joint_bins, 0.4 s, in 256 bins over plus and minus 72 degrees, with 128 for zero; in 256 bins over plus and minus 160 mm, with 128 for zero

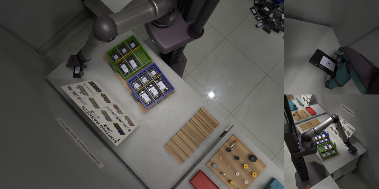R joints -12 68 -20 90 25 -8 12, 628 -64 764, -1 0 -100, 88 -48 -1, 37, tips 15 11 113, 15 81 112, 6 44 74, -10 40 66, -21 39 60. Torso joints 734. Base. Camera 418 472 1972, -7 -15 -99, -89 45 0

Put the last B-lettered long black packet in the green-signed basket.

129 129 129 128 131 127 124 77 128 131 129 128 124 127 128 128 127 128 128 127 128 128 127 127 128 128 128
